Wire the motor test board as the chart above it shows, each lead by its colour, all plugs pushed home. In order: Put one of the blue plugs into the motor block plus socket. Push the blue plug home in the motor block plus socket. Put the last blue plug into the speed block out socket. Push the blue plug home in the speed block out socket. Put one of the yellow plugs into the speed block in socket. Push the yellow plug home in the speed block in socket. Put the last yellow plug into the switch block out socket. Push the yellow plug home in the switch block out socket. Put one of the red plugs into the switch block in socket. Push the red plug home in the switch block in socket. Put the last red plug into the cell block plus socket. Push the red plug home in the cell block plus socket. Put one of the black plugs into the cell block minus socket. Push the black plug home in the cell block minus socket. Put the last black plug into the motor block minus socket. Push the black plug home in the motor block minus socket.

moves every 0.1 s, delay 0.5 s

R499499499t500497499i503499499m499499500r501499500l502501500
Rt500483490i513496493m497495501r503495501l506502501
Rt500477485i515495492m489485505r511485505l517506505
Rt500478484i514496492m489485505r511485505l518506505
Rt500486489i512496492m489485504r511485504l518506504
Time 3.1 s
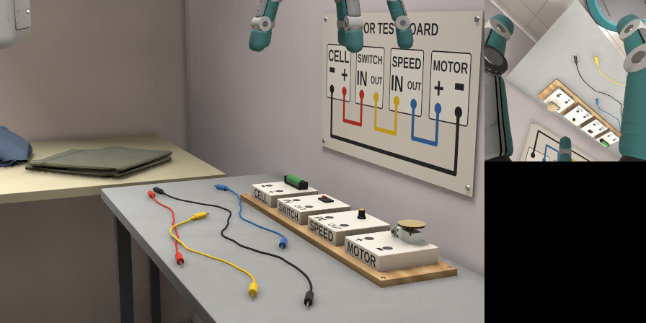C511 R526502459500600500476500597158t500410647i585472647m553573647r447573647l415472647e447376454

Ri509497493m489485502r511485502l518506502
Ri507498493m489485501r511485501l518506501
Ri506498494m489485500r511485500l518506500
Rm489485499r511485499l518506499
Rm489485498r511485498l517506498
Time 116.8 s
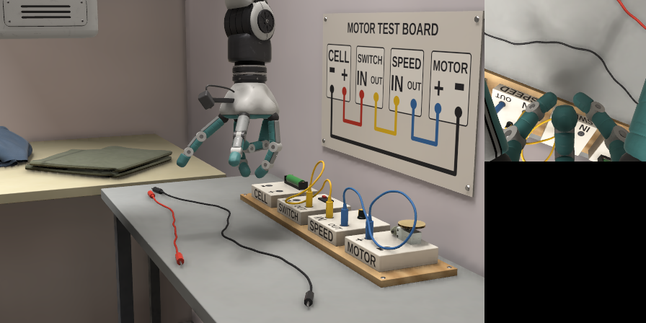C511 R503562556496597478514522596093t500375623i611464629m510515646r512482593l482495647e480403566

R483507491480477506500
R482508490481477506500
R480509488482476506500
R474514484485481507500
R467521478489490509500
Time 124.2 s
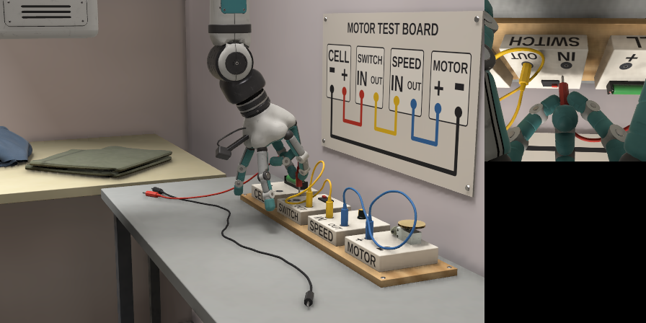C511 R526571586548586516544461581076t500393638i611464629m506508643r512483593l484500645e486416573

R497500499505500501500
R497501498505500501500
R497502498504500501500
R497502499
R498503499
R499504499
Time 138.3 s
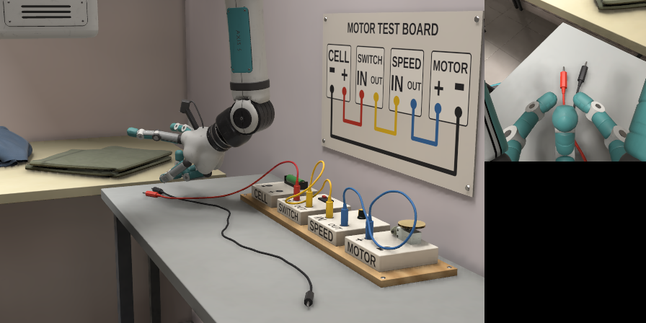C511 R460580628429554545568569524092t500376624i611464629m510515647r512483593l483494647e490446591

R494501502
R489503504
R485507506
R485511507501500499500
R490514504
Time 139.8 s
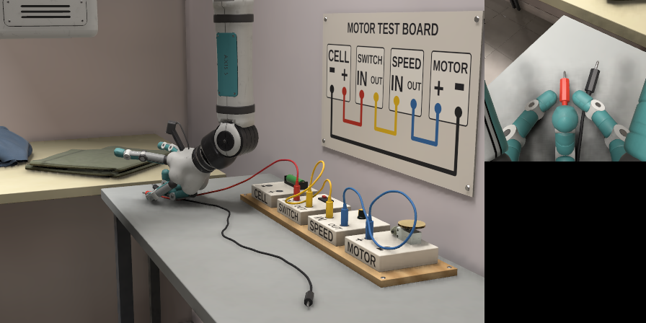C511 R454589631430554546569568525092t500376623i611464629m511512645r513482592l485492646e488454596

hold
Rm491494493l506506495
Rm490495494l505507496
hold
hold
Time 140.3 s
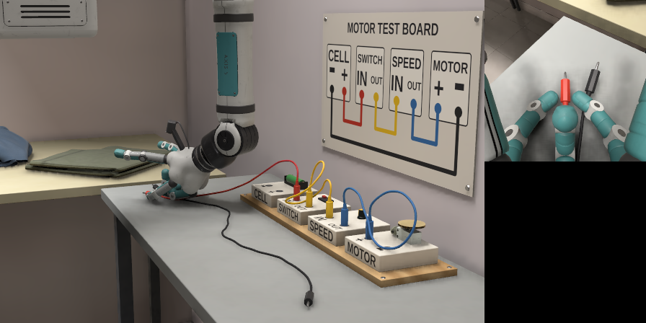C511 R454589631430554546569568525081t500388635i611464629m508509645r512482592l489496645e488454596

hold
hold
hold
R499495499
R500488498
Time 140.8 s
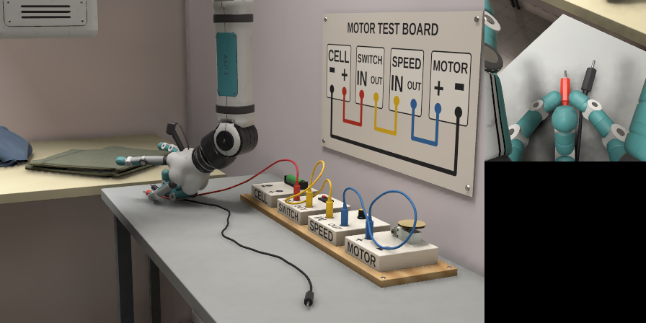C511 R454589631430555546569568524077t500393638i611464629m508508644r513482591l489495644e488454596

R506478496500499498500
R512470494500497494500
R518470493498490487500
R520475492496483482500
R520479493496480479500
R521483493496480478500
R522486491496480478500
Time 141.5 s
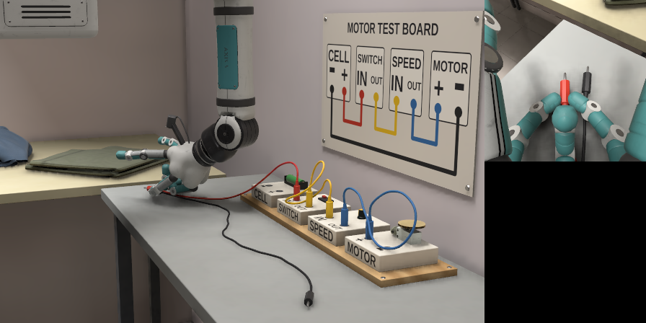C511 R456583630431557545571566525077t500393638i611464629m507509644r512483593l487497645e487444595

R523487490496480478500
R524488489497480477500
R525489489498480477500
R527491487499482477500
R527492486500484477500
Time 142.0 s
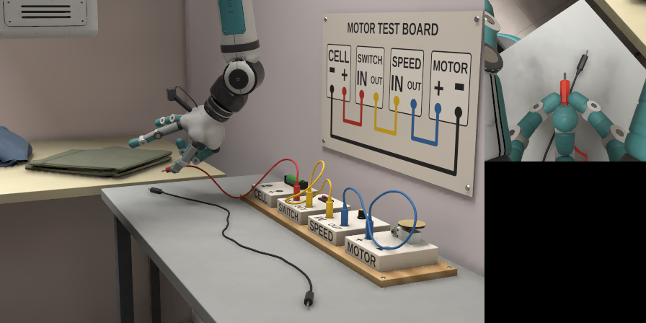C511 R468572626446582521579540547077t500393638i611464629m507509644r512483593l487498645e478421597

R520495489501488481500
R511497493501493486500
R507498494501496488500
R507499494502496488500
R505499496503496490500
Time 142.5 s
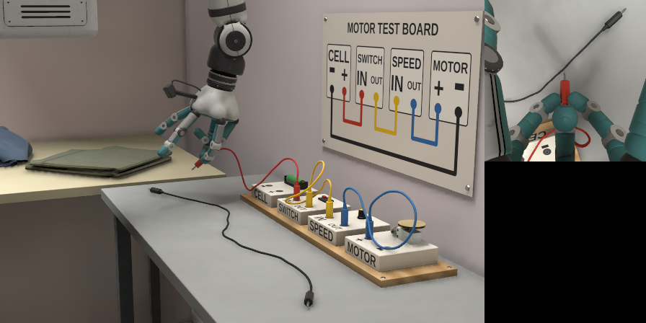C511 R483567619482598505568509573077t500393638i611464629m507509643r512483593l487498645e469407596

R503499498502498494500
R502499497501499496500
R503499495500499495500
R503499495499498495500
R502500496499498496500
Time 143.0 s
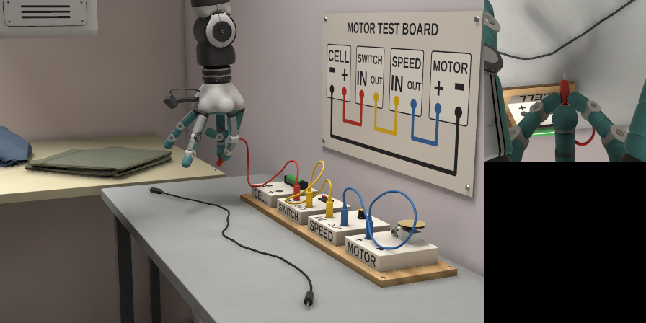C511 R490566616507599507558490581077t500393638i611464629m507509643r512483593l487498645e466404596

R502500497500499496500
R502499497500499496500
R503499497501498496500
R503499497501498496500
R502499497500499496500
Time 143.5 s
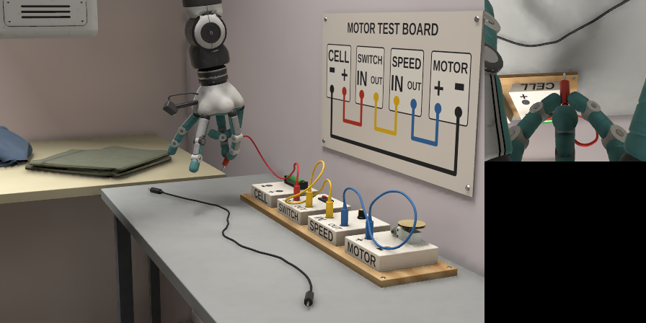C511 R493565615516598509554484583077t500393638i611464629m507509643r512483593l487498645e466404596

R502499497500498496500
R504499496501498495500
R519499490503495490500
R535499482506490484500
R541501479508490484500
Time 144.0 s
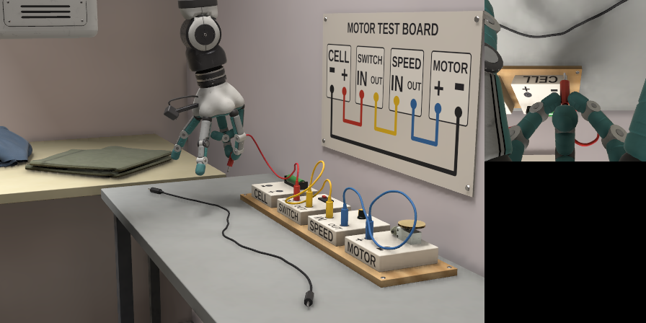C511 R494565615523597510550480584077t500393638i611464629m507509643r512483593l487498645e466404596

R540505480509493486500
R531510485506496491500
R519513490503499495500
R509511495
R503508498
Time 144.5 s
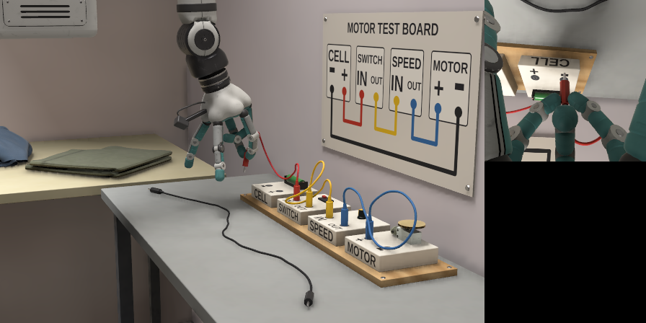C511 R506565610539590519535466587076t500393638i611464629m507509643r512483593l487498645e474408590

R500504499
hold
hold
R497500498501500502500
R496502497502500503500
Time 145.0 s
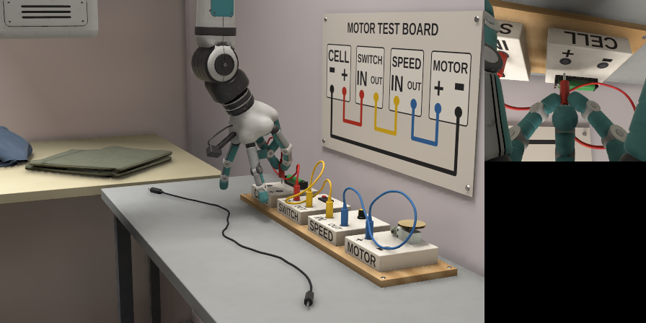C511 R519571605548583528526456586076t500393638i611464629m507508643r512483593l486498645e483417584

R497503497
R498503498
R499504499
R499504499
R499504499
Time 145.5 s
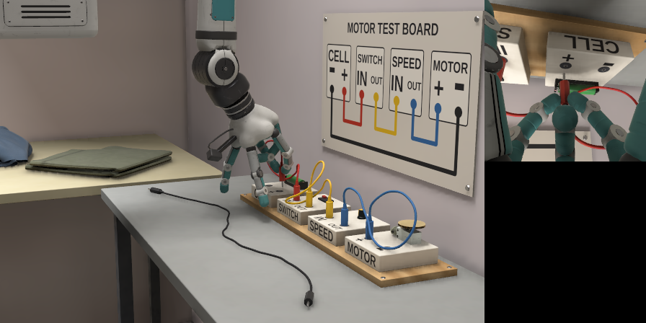C511 R518572605547584529527455585076t500393638i611464629m507508643r512483593l486498645e484418583

R499504499
hold
hold
hold
R499503498
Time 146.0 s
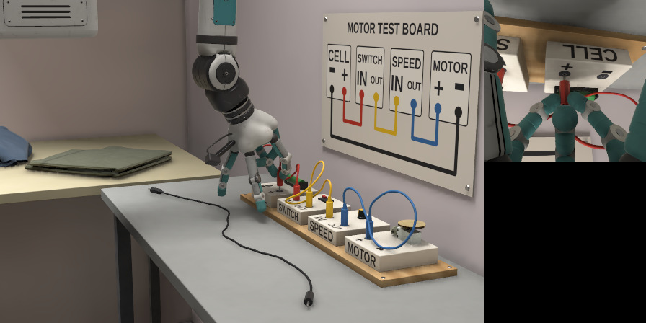C511 R518574604546584530527455585076t500393638i611464629m506508643r512483593l486499645e485420584

R498505498
R498506498
R499506499
hold
hold
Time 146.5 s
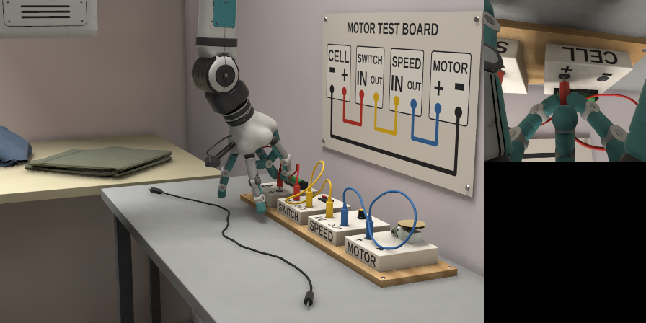C511 R518575604546584530527455585076t500393638i611464629m505508642r512483593l485500645e485421584

R499501499500500501500
R500499499
R500499499
hold
hold
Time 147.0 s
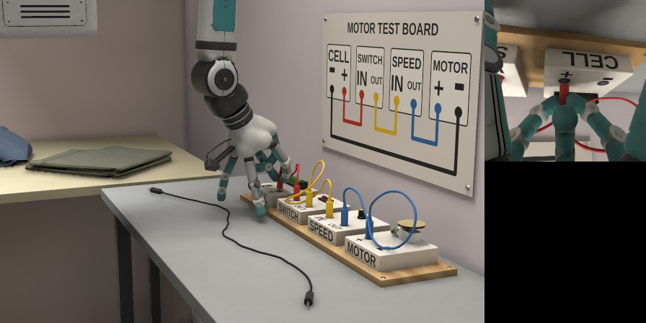C511 R517576604547583530527454585076t500393638i611464629m504509642r512483593l484501645e486422584

Rt500490492m504506500l493498500
Rt500483485
Rt500485486m504506500l493498500
Rm505507501l497498501
Rt500497497m504504503l502498501
Rm502501503l504497501
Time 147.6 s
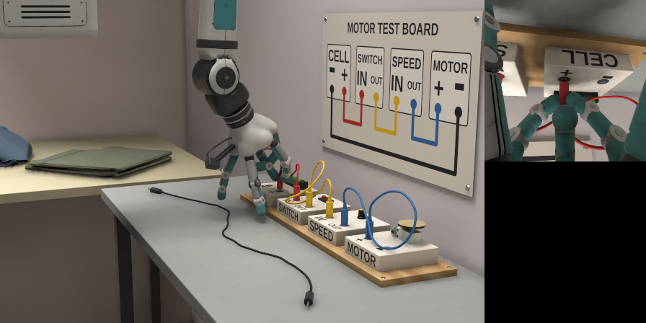C511 R518576604546584530528455585077t500391637i611464629m505508642r512483593l483500645e485422584

Rm499498502
Rm499498502l503499500
hold
hold
R501494499499500499500
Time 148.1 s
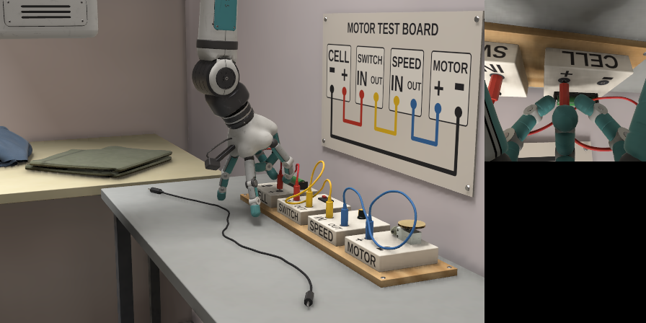C511 R517576604546584530528455585094t500376623i611464629m512517644r512483593l479496646e486422584

R502489500
R502490501l500499500
R502493500499500500500
hold
hold
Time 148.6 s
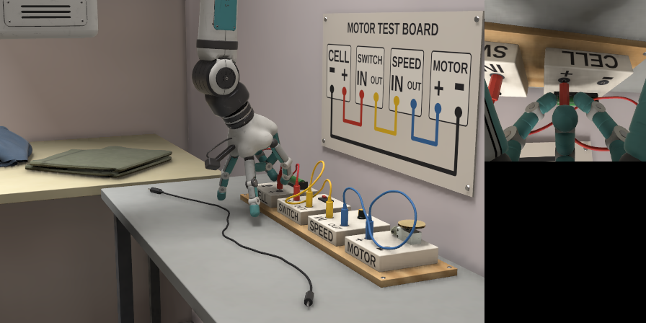C511 R518575604546584529527455585093t500375623i611464629m511515646r512483593l482495646e485421584

R499499499
hold
Rt500513512m495494500l507502500
Rt500518515
Rm495493499l508503499
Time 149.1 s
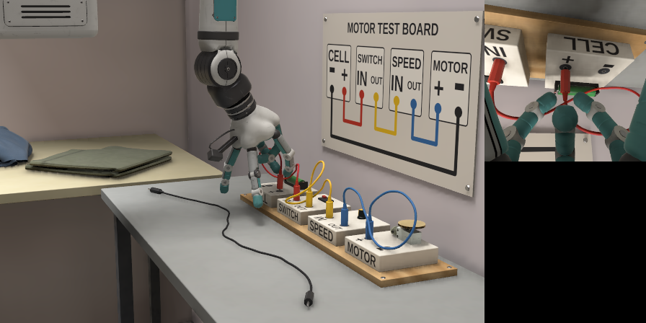C511 R519572605546584528527456586093t500375623i611464629m511515646r512483593l482494646e484418584

Rm494491496l510504496
Rl509503496
Rm494491495l511504495
Rm491489492l512505494
Rm490489491l512506492
Rm489489490l514507490
Rm488490490l514508490
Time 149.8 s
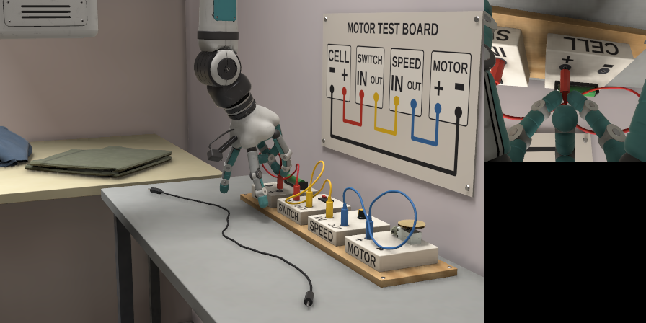C511 R519572605546584528527456586075t500393638i611464629m506507646r512483593l491497646e483418584

Rm487490490l513509490
hold
hold
R498504498
R497508497
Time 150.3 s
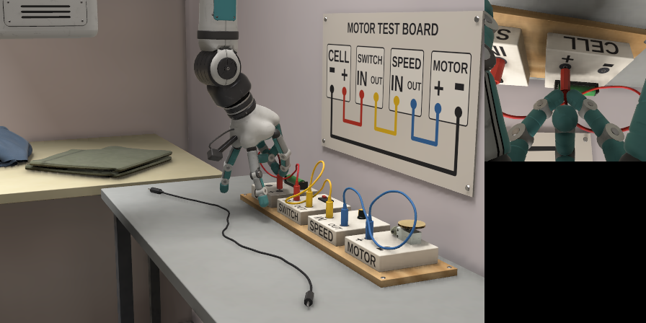C511 R519572605547584528527456586075t500393638i611464629m505506646r512483593l492497646e483418584

R496511497
R497512497m497488493l513499493
R496512497m498482491l517495492
R496513497m500481490l518494491
R497511498m500481490l517494491
R497510498
R497507498m501482491l516493492
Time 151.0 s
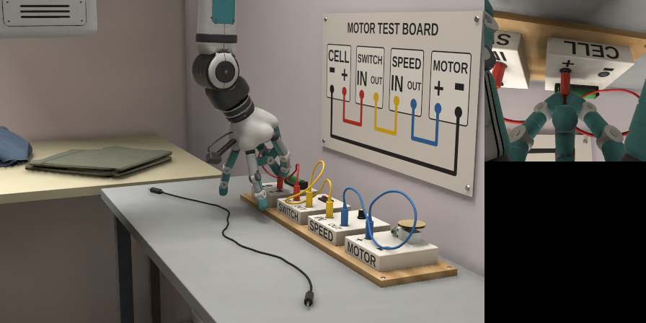C511 R518574604547583529527455585076t500393638i611464629m502511646r512483593l488502646e485420584

R498503498
R498500499
R498499499m492496497l506505497
R497499498m488498498l506510497
Rm486500498l504513498
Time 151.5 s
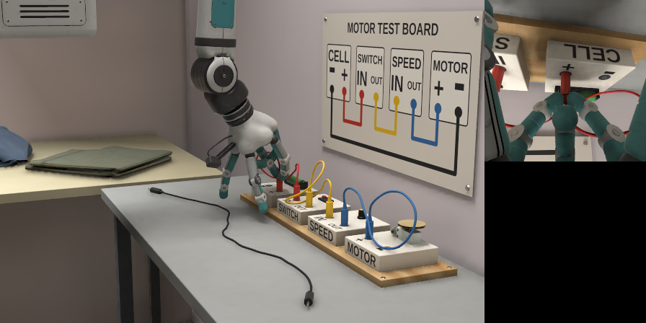C511 R518574604548583529526455585075t500393638i611464629m505507645r512483593l491498645e485421584

Rm485498495l506513496
Rm484493491l511512492
Rm486490490l514510490
Rm497506499l495505499
Rt500485488m500509500l491503500
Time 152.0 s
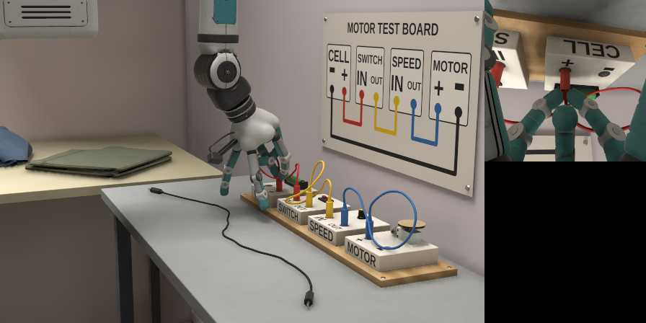C511 R518573605547584528527456586075t500393638i611464629m505507646r512483593l491497646e484419584

Rt500483486m501509500l491502500
Rt500486488m505506501l493496501
Rt500494494m507500500l499493500
Rt500498498m507497500l501493500
Rl502495499
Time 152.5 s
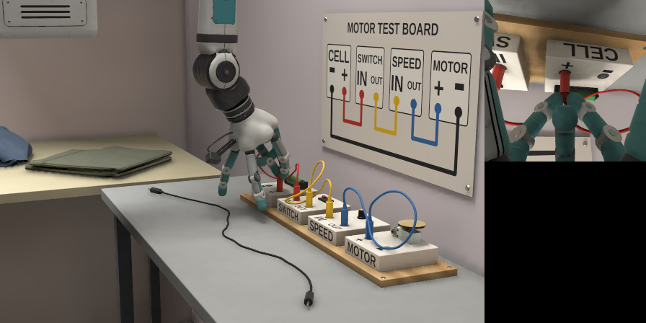C511 R518574605546584528527456586080t500390635i611464629m501514647r512483593l486503647e484419584

hold
Rt500501501
hold
hold
R498495497
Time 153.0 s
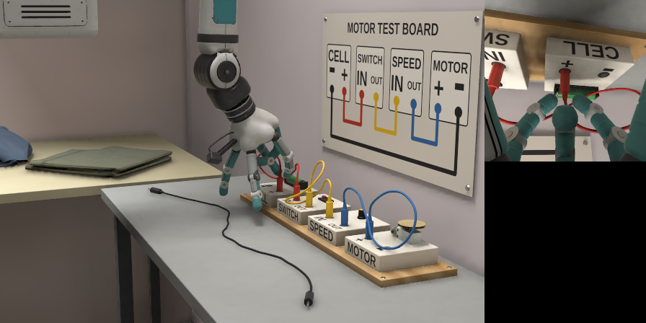C511 R519573605546584528527456586093t500375623i611464629m509516647r512483593l482496647e484419584

R495489496t500499499
R489479496
R483473496501500501500
R473476502506502504500t500501500
R465483509512504509500
R469491512516508513500t500500499
R476498511518512515500t500496496
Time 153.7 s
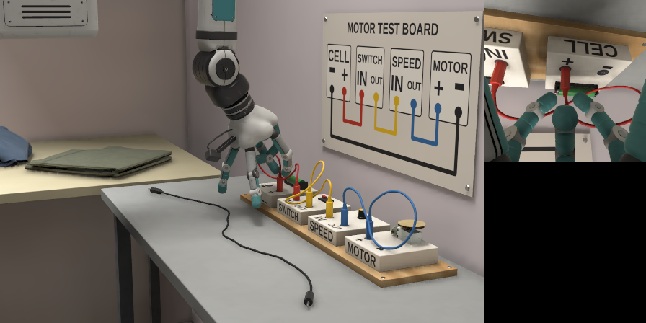C511 R517570604546584528527456586093t500376624i611464629m510515647r512483593l482495647e482414583

R480501510518513517500
R480502509517513518500
R481503509516513519500
R481504509515512520500
R482503510514511521500
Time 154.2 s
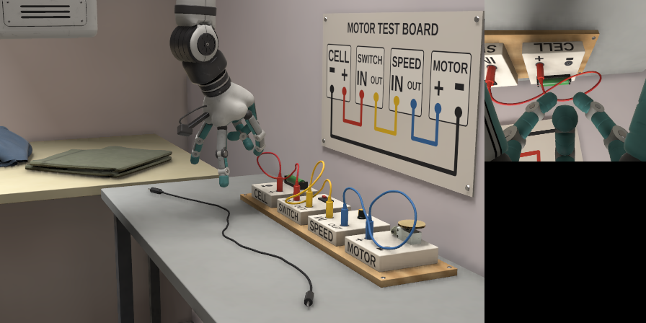C511 R501561609536584542546445570090t500381628i611464629m510515647r512483593l482495647e477407582

R483504509513511523500
R483505509512510524500
R483505509511510524500
R483505510509509525500
R483506511507507526500
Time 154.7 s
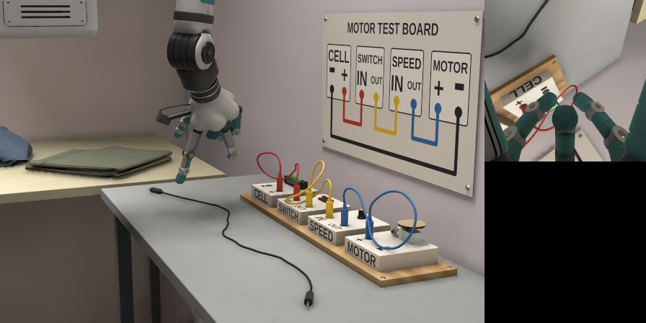C511 R491562614520580557576451542092t500378625i611464629m510515647r512483593l482495647e482411579

R483507510505505527500
R483507510504504527500
R484508511502503527500
R484509511499501527500
R484509512496498526500
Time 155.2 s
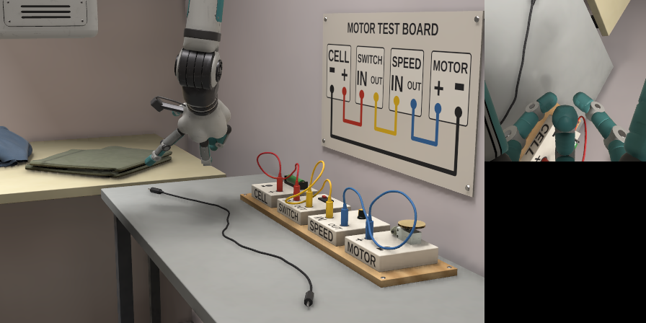C511 R480565621496571570597487519092t500377625i611464629m510515647r512483593l482495647e487420578

R484511512493496525500
R484513512490494522500
R484515512489493519500
R486515510492493513500
R490515506495495507500
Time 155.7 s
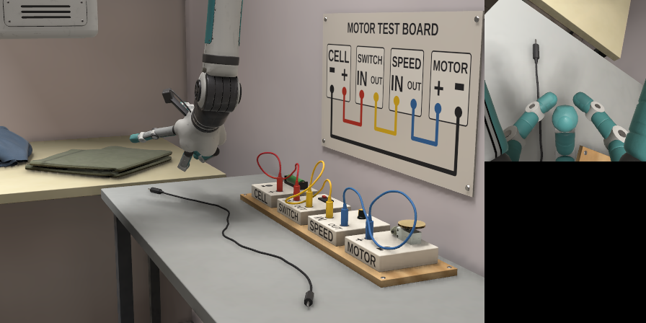C511 R471570627466560572592537513092t500377625i611464629m510515647r512483593l482495647e490432582

R494512503498498503500
R497508501499499501500
R499503499
hold
hold
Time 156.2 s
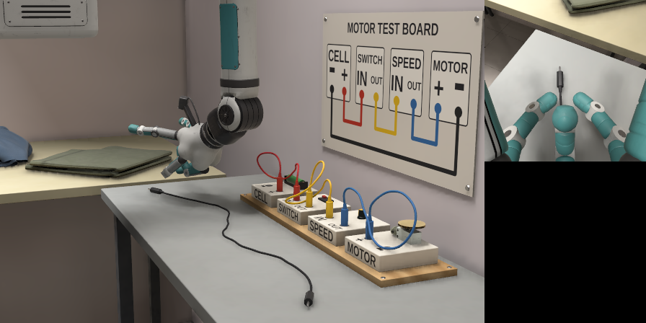C511 R462578634438554557572567514092t500377625i611464629m510515647r512483593l482495647e489444592

hold
R495501503501500499500
R490503507501499499500
R486508510
R487512510501498499500
R491513506
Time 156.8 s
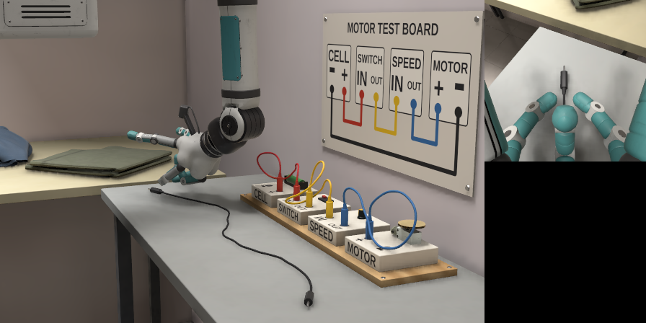C511 R461581634436554555571569514092t500377625i611464629m510515647r512483593l482495647e489446593

R496513502
R499510500
R499506498
Rm500502500
Rm498505500l496503502
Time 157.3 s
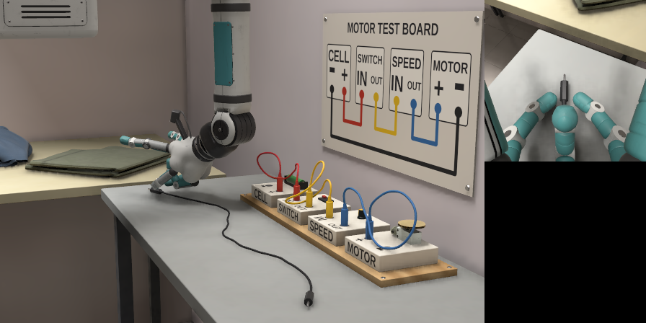C511 R455586639436554554572568517092t500377625i611464629m510515647r512483593l482495647e486451599

R499502499m496508500l494505502
Rm495510501l492507503
Rt500516514m490498500l505509500
Rm489492494l511508494
hold
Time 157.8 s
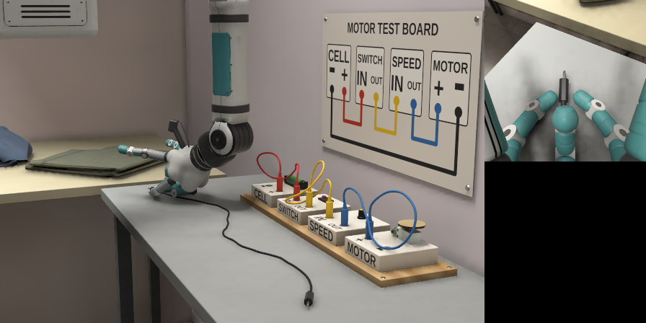C511 R455589639436554554572568517092t500377625i611464629m512512646r513482591l485492646e486454599

Rm494499497l504506496
Rm493500498l503508497
hold
Rl503507498
hold
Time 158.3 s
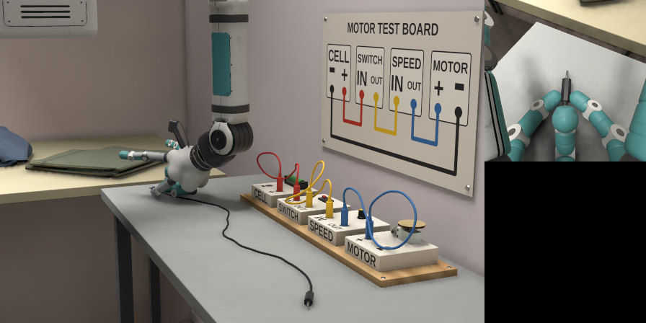C511 R455589639436555554572568517079t500392638i611464629m508509644r513482591l490495645e486454599

hold
hold
R499496499
R500489498501501499500
R505478496503503497500
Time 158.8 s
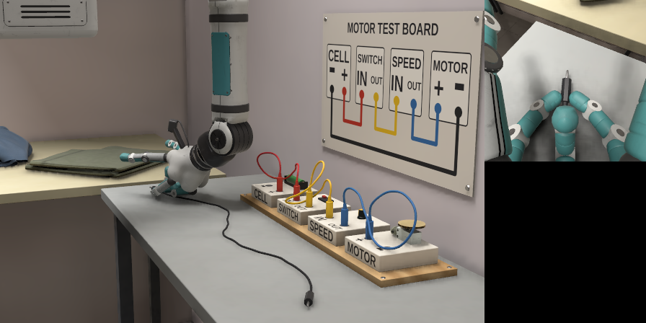C511 R455589639436555554572568517078t500393638i611464629m508509644r513482591l490495645e486454599

R511470494505505495500m495496497l507504496
R515471493507508488500l508505496
R517476491509510481500l509505496
R517480490508508476500l509506495
R517484491505505474500
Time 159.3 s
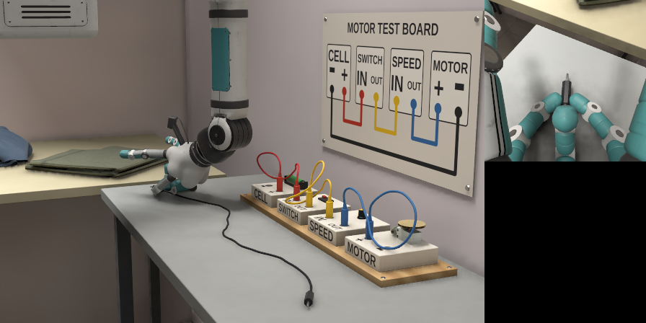C511 R456585639438555556574566516078t500393638i611464629m506513645r512483593l487498646e486449598

R517487492502502473500m494495496
R518489492500500472500
R519490492497497471500
R519491493495495471500
R519492493492494472500
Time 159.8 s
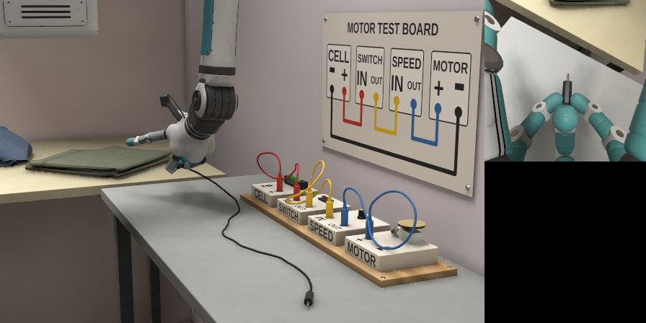C511 R466572635469563571594533512079t500393638i611464629m507513646r512483593l488499646e486431591

R520493493490493473500
R520494493489491475500
R520495492488491476500
R521495492486491476500
R522495493484490477500
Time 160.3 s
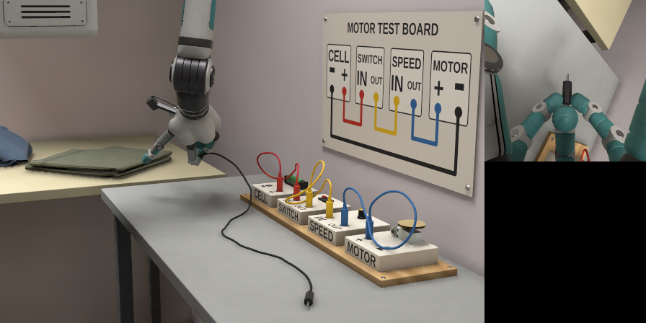C511 R478568631503575566596481518079t500393638i611464629m507513646r512483593l488500646e480419592

R522496493483490479500
R523497493482490480500
R524498493480490482500
R525499493479491484500
R526501492479492486500
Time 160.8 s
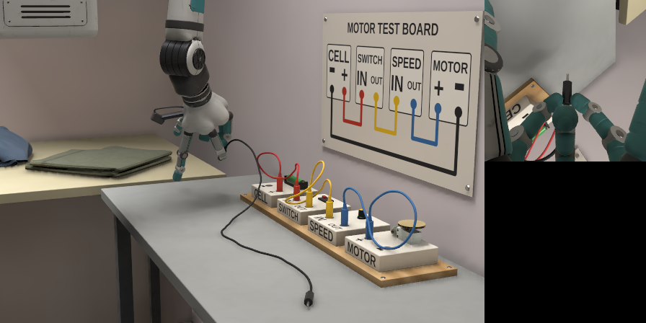C511 R491566627529582549574448543079t500393638i611464629m507513646r512483593l488500646e473412596

R527504492481493489500
R523509493486496493500
R516513494492499497500
R509511497496501499500
R503508498
